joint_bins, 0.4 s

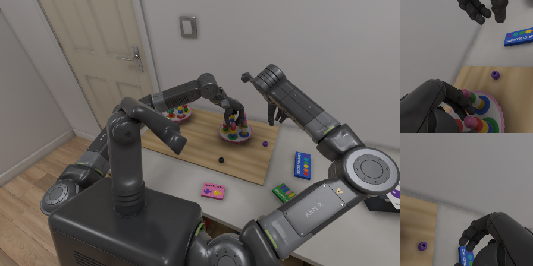R joints 138 47 -90 96 74 -102 76, 602 -280 951, 0 0 -100, 84 -55 0, 25, tips 16 26 124, 24 67 125, 6 67 125, -10 40 66, -22 39 60. L joints 121 4 -80 65 86 -68 16, 640 -116 879, 0 0 -100, -67 75 0, 20, tips 13 -28 125, 24 -63 126, 6 -62 126, -10 -40 65, -22 -39 59. Torso joints 84. Base. Camera -40 -248 1403, 71 30 -64, 34 -94 -7

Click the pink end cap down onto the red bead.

128 128 128 128 128 128 128 67 128 128 128 128 128 128 128 128 128 128 128 128 128 128 128 136 127 129 123 135 124 125 55 128 126 128 127 128 127 128 128 128 128 128 129 128 128 129 128 128 128 128
